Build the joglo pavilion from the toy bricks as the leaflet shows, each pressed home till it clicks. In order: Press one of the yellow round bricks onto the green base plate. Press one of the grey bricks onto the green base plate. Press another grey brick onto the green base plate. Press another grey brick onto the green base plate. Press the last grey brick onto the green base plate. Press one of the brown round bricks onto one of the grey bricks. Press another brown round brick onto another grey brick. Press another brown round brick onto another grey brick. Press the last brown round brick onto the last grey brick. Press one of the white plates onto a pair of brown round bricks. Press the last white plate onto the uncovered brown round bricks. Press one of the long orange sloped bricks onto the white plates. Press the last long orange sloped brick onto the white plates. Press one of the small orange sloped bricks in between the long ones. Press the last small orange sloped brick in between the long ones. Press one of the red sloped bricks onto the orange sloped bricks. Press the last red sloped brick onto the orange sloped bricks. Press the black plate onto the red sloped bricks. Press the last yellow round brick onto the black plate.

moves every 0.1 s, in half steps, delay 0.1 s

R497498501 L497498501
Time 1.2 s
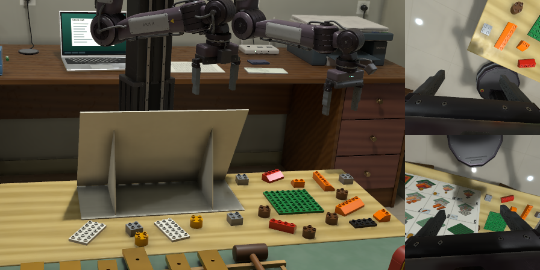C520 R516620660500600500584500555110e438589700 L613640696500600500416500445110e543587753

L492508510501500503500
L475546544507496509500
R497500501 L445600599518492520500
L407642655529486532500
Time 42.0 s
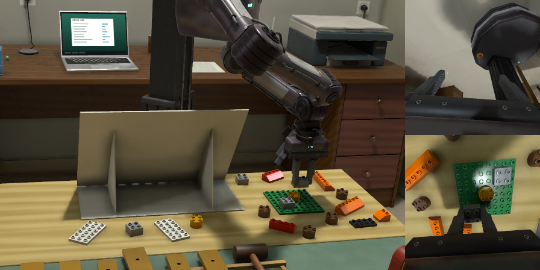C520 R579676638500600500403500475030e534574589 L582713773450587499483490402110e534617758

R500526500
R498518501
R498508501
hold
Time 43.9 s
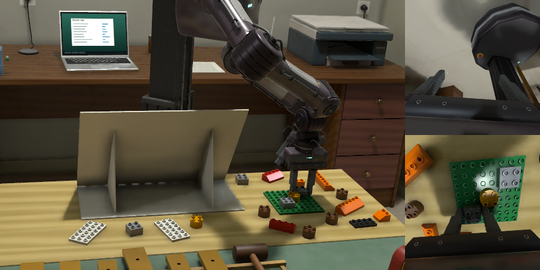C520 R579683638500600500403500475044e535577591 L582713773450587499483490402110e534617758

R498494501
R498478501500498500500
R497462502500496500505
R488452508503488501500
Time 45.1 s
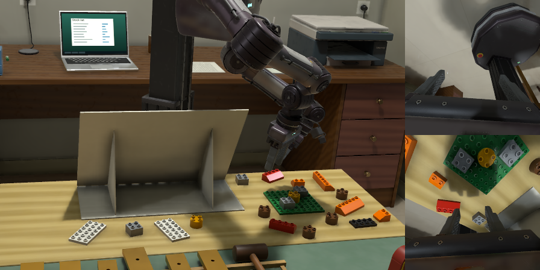C520 R558668650479597511451500413049e534570587 L582713773450587499483490402110e534617758

R432498528506432520500e577480537
R438502523504436519500e580484549
R446506520501442519500e579488558
R460514513499458513500e558500552
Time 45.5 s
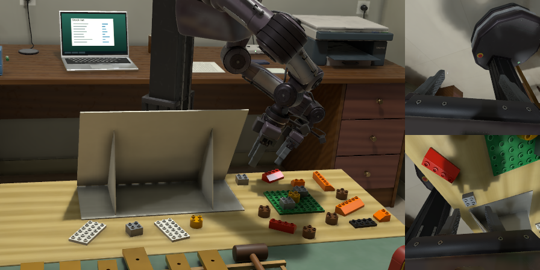C520 R544668656461592500500500400049e548568595 L582713773450587499483490402110e534617758

R476520507497476507500
R486514505499490503500
hold
R497500499500500500500
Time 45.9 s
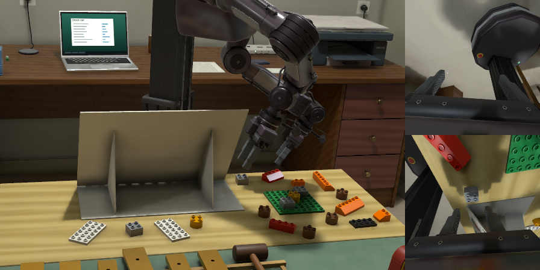C520 R539671657457590492517500401049e556569603 L582713773450587499483490402110e534617758

hold
R498502501
R500514500
R499530498
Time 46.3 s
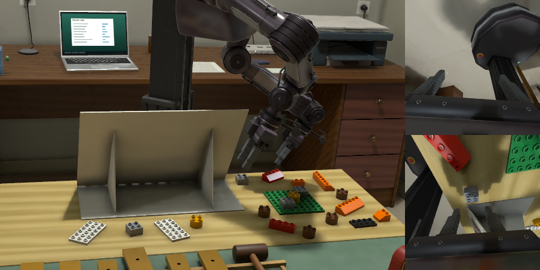C520 R539672657457590492517500401049e556569603 L582713773450587499483490402110e534617758

R499542498
R500546500500498500500
R498536501
R498522501
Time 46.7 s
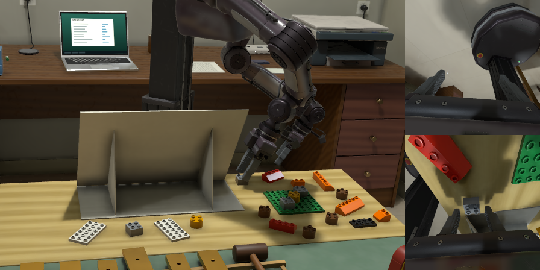C520 R540681657457590492518500402049e556574606 L582713773450587499483490402110e534617758

R498510501
hold
hold
R499500498500500500460
R499500498500500500460
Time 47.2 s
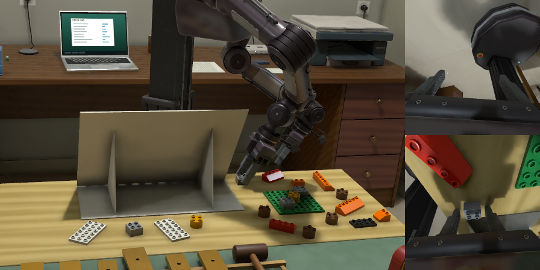C520 R540683657457590492518500402049e556575607 L582713773450587499483490402110e534617758

R497498499500500500460
hold
R500500500500500500463
R500500500
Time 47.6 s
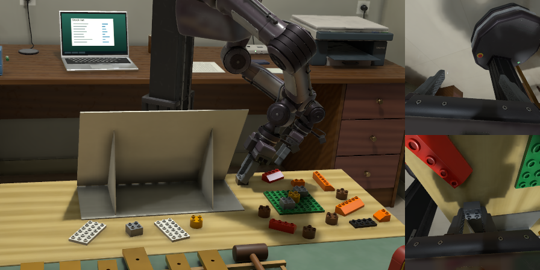C520 R540683657456590492518500402031e556575607 L582713773450587499483490402110e534617758

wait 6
R497500499
hold
hold
R497486499
R497468499
R502448496
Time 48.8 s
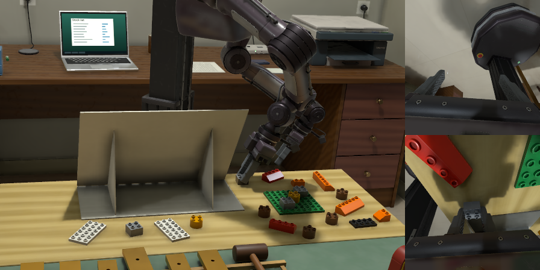C520 R540682657456590492518500402030e556575607 L582713773450587499483490402110e534617758

R506436491
R521446478500498500500
R537462462500496500500
R556478444500496500500
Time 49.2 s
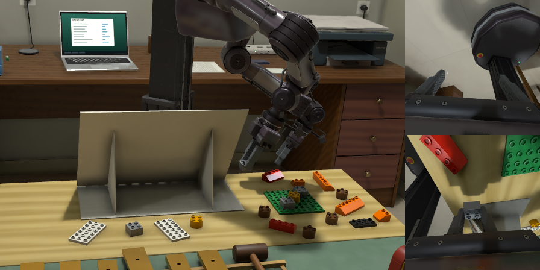C520 R542670654457590492519500402030e556568602 L582713773450587499483490402110e534617758

R569490431500494500500e506462491
R568502434500494500500e521456505
R561510444500494500500e521470512
R542520462
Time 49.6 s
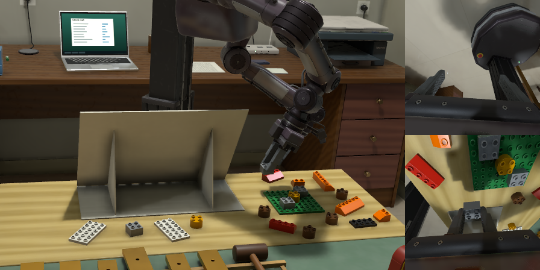C520 R556668641457590490522500403030e557559600 L582713773450587499483490402110e534617758

R521526478499498498500
R508524490
R502516496
R499508498
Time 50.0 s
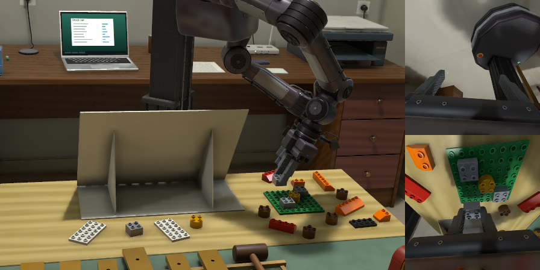C520 R563673635457590489525500403030e559559602 L582713773450587499483490402110e534617758

R499502498500500500500
R498500501
hold
hold
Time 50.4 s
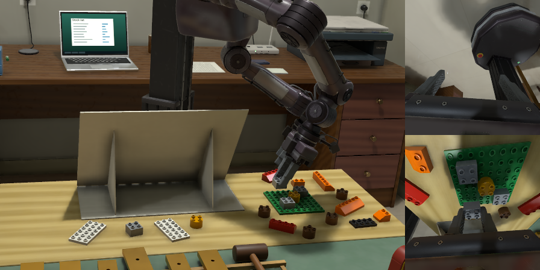C520 R563674635457590489525500403030e559560602 L582713773450587499483490402110e534617758

hold
R498510501
R499524503
R499528503
R498526501
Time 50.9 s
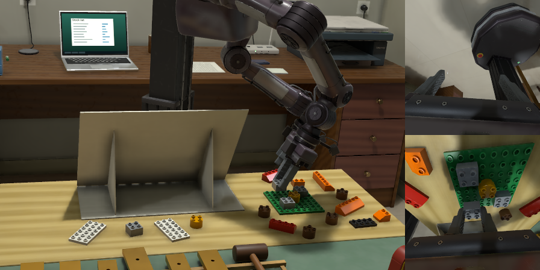C520 R563677635457590489525500403030e560562604 L582713773450587499483490402110e534617758

R497518499
R497508499
R499502498
R497502499
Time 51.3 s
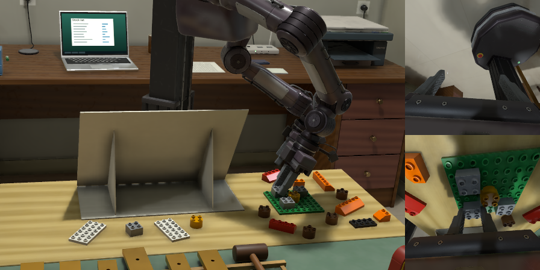C520 R563681635457590489525500403030e560564605 L582713773450587499483490402110e534617758

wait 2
R497506499
R497512499
R497514499
R497516499
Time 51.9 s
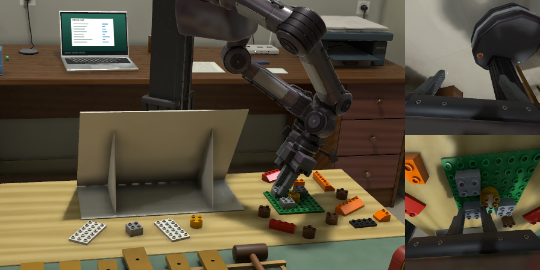C520 R563682635457589489525500403030e560565606 L582713773450587499483489402110e534617758

hold
hold
R497508499502500499510
R497502499502500499514
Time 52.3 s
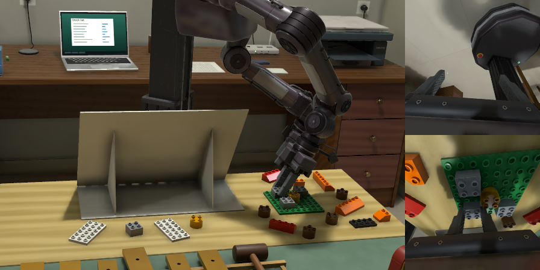C520 R563682635457589489525500403030e560565606 L582713773450587499483489402110e535617758

R497500499
hold
hold
R497496499
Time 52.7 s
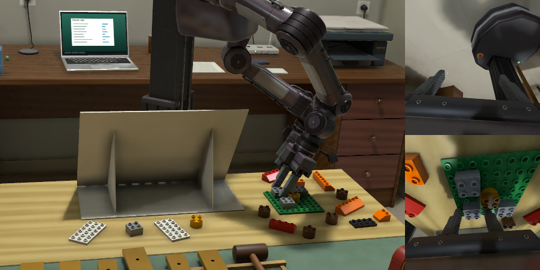C520 R563682635457590489525500403044e560565605 L582713773450587499483490402110e534617758

R497480499
R496462498500502500505
R489452488500508500500
R478452471499516498500
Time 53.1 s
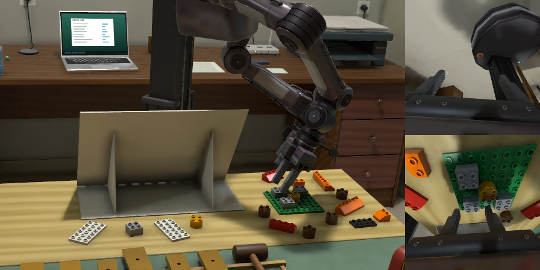C520 R563676635457590490523500403049e559562603 L582713773450587499483489402110e534617758

R462464451501528497500
R446476433501536497500
R439482423501542497500
R438484421499546496500e396470438
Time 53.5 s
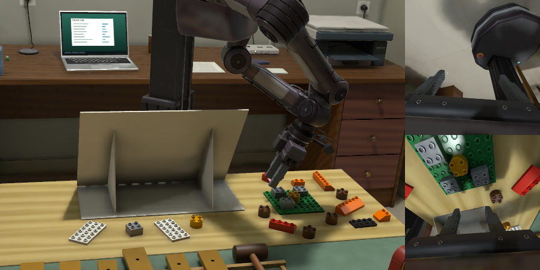C520 R554669622458591500501500400049e546556589 L582713773450587499483489402110e534617758

R435486423499546496500e380478446
R432486426499544496500e367490458
R422488432498540494500e367490473
R411490442498538494500e358492488
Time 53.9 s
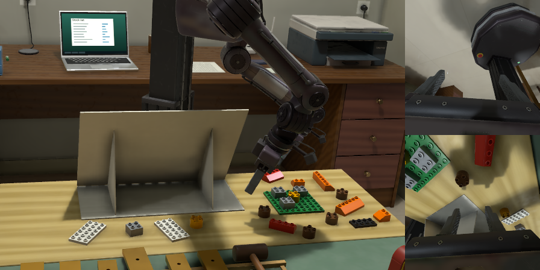C520 R539666605464592513466500406049e519551577 L582713773450587499483490402110e534617758

R403492450495534493500
R396494455493532493500
R398498461494530492500
R396500462494530492500
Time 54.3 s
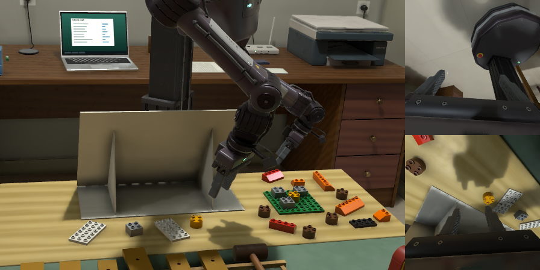C520 R517665594473595519443500418049e487548577 L582713773450587499483490402110e534617758

R395504463493528493500
R395506463493528493500e408480549
R395510463493528493500e420482553
R396512462491528494500e436486549
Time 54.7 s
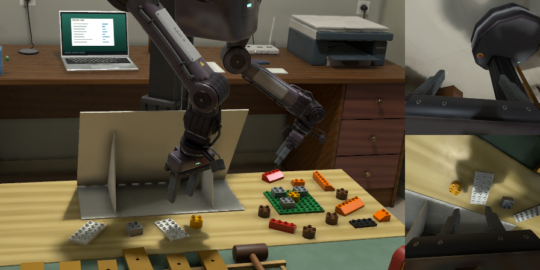C520 R494666585483597519426500433049e463543587 L582713773450587499483490402110e534617758

R401512466492526496500e452486540
R414514470492522496500e467488530
R438520477493516497500e484500516
R462522487496510498500e497504502
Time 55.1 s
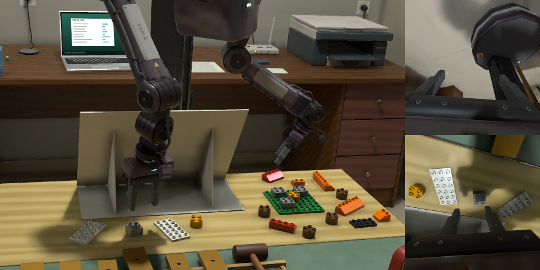C520 R473669577490598516415500448049e452539597 L582713773450587499483490402110e535617758

R483512497e500504500
R497502499
hold
hold
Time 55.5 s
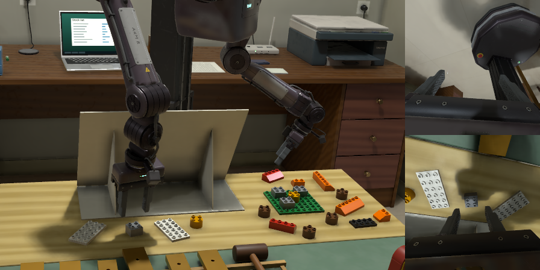C520 R471672576491598515413500450049e451540597 L582713773450587499483490402110e535618759

hold
hold
R499500503
R501498504
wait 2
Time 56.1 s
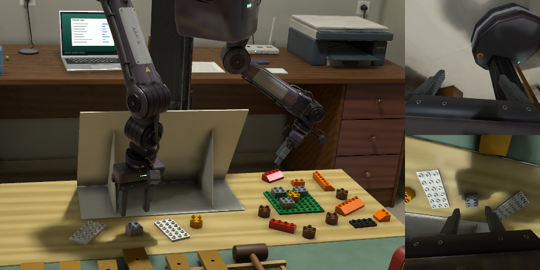C520 R471672576491598515413500450049e451540597 L582713773450587499483490402110e534618758

hold
R499514503e516500484
R501530502e534506469
R503542501e545508459
R503546501e551514458
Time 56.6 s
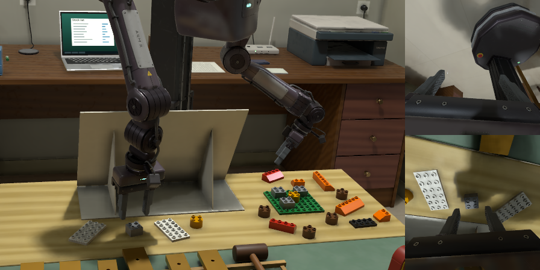C520 R471675576491598515413500450049e455541594 L582713773450587499483490402110e535618759

R502536499e547514465
R499522503e531510481
R498508504e513502491
Re505500497
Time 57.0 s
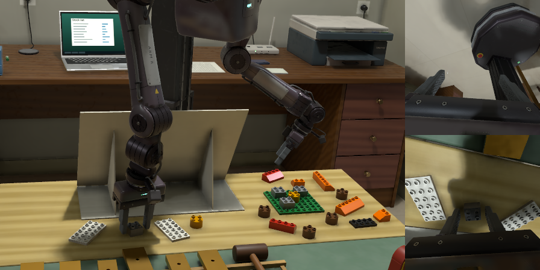C520 R471684576491598515413500450049e464543586 L582713773450587499483490402110e535617758

hold
R499498503500500500460
R499498503500500500460
R498498501499500498460
R498498501
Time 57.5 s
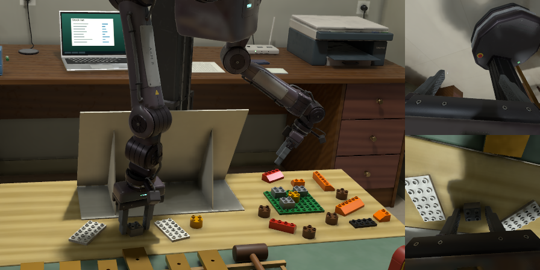C520 R471684576491598515413500450049e465543586 L582713773450587499483490402110e535618759

hold
hold
hold
hold
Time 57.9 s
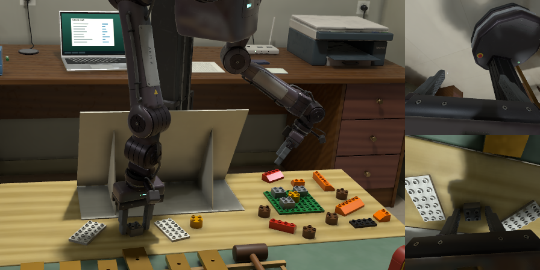C520 R471684576492599515413500450049e465543586 L582713773450587499483490402110e535618759

R499498503500500500465
hold
hold
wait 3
R498480501
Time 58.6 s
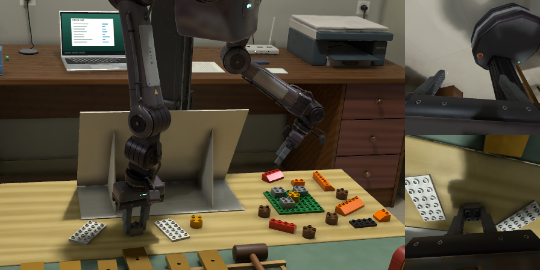C520 R471684576492599515413500450030e465543586 L582713773450587499483490402110e535618759

R501460502e475474517 Le500498500
R506444505e475460520
R517434510e473458524
R542446519500502500500e478474520
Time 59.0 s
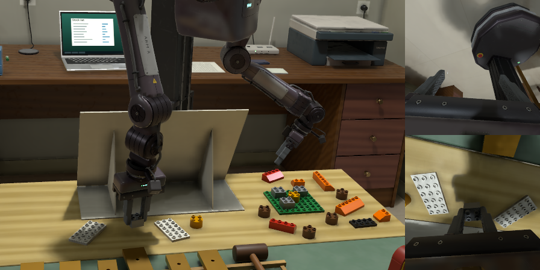C520 R472676577492599515413500450030e460538590 L582713773450587499483490402110e535617759

R568464531501506502500
R592474539501508502500
R607478546500508500500
R610480551500508500500
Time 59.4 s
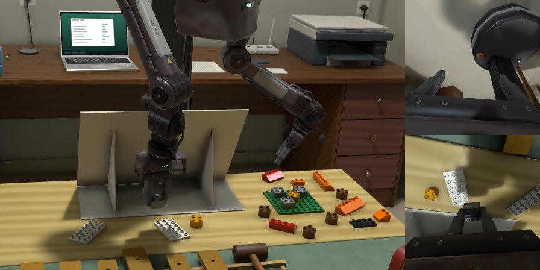C520 R486667583492598515412500453030e458535592 L582713773450587499483490402110e535617759

R610482551500508500500
R610484551500508500500
R609488549500508500500
R611492548502508499500
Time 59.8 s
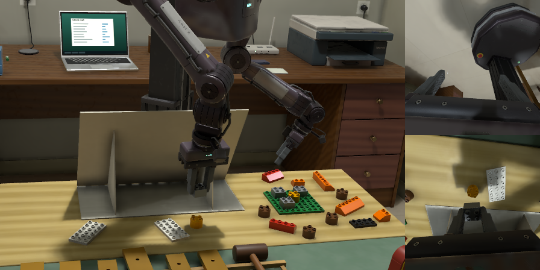C520 R511663593492598516409499459030e466540586 L582713773450587499483490402110e535617759

R610496551502508499500
R610500551500508500500
R612504549499508498500
R611506548499508498500e610530483
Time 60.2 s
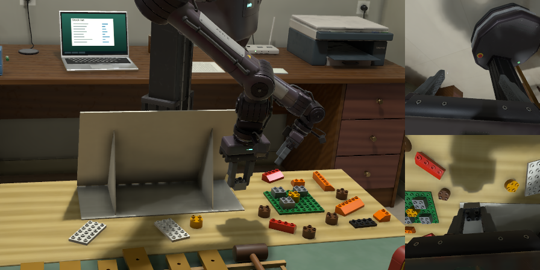C520 R536663604494598517406500465030e484548578 L582713773450587499483490402110e535617758

R607510550500508500500
R609512549500508500500
R607516550500508500500
R602518546499508498500
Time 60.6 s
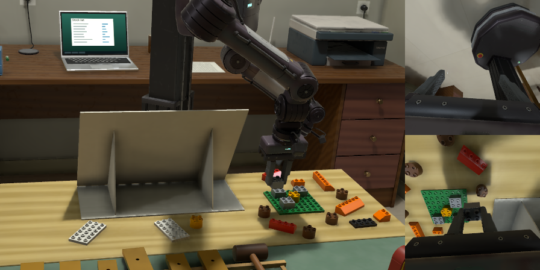C520 R560665614494598517404500470030e509555576 L582713773450587499483490402110e534617759

R592520541499508498500
R568524531
R538528520502502499500
R516526509
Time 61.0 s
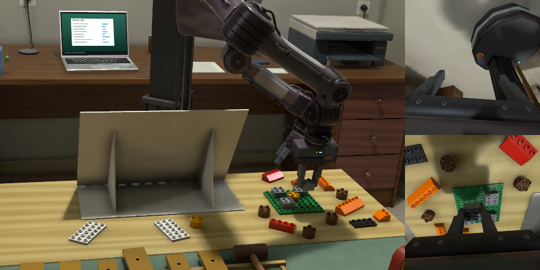C520 R581670623495598517403500475030e529562582 L582713773450587499483490402110e534617758

R506518501
R500510500
hold
hold
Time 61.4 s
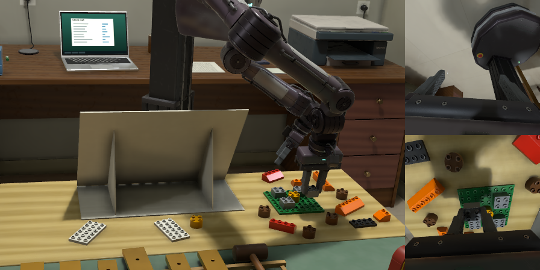C520 R583675624496598518403500476030e531564584 L582713773450587499483490402110e534617758

hold
hold
hold
R497498499
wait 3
R500510500497500499500
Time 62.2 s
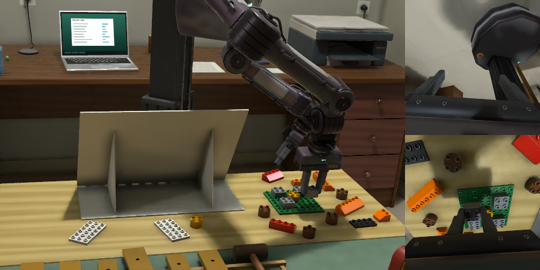C520 R583675624496598518403500476030e531564584 L582713773450587499483490402110e534617758

R499522498
R497526499e513508508
R498526501
R500516500
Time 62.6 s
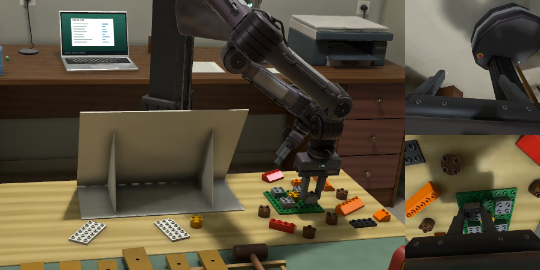C520 R583680624496599516403500476030e533566585 L582713773450587499483490402110e534617758

R498508501
hold
R497502502
hold
hold
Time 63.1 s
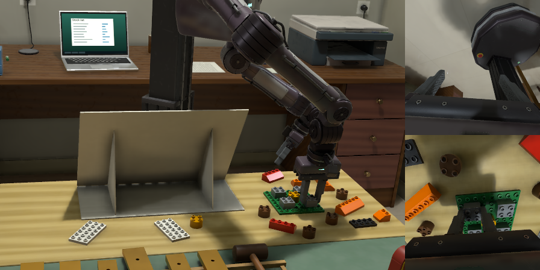C520 R583681624496599516403500476030e534567586 L582713773450587499483490402110e534617758

R497500502
R497498502
hold
R498500501
hold
R498500501
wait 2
R498506501
R498510501
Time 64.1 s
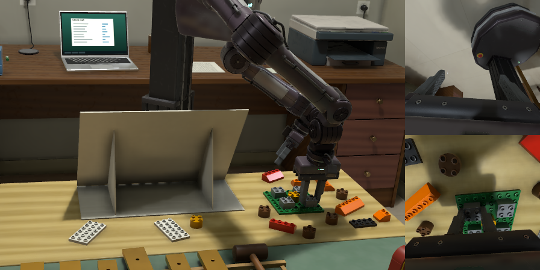C520 R583682624496599516403500476030e534567586 L582713773450587499483490402110e534617758

R498514501
R498516501
R498514501
hold
hold
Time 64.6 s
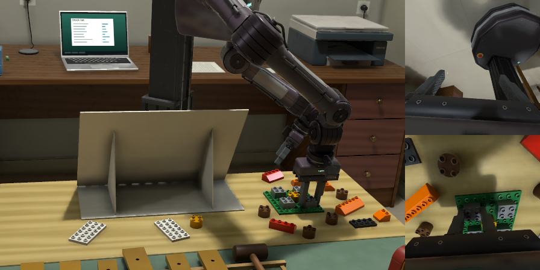C520 R583682624496599517403500476030e534568586 L582713773450587499483490402110e535617758

R498506501500500500510
R498500501500500500514
hold
R498498501
hold
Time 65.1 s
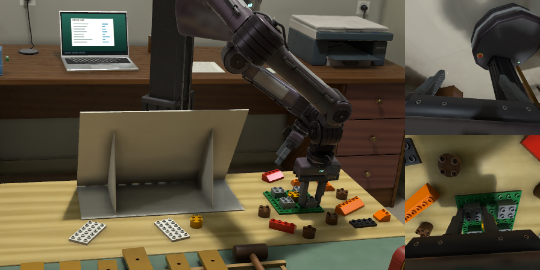C520 R583683624496599516403500476042e534568586 L582713773450587499483490402110e534617759

R498494501
R498482501
R499466498500500500505
R505454489497504499500
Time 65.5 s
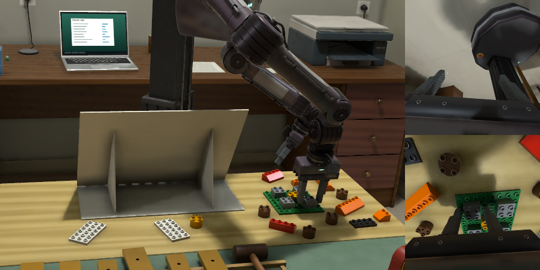C520 R583681624496599516403500476044e533567585 L582713773450587499483490402110e534617758

R512448479494508499500
R525456459489516498500
R533472438484524499500
R537488433484526499500
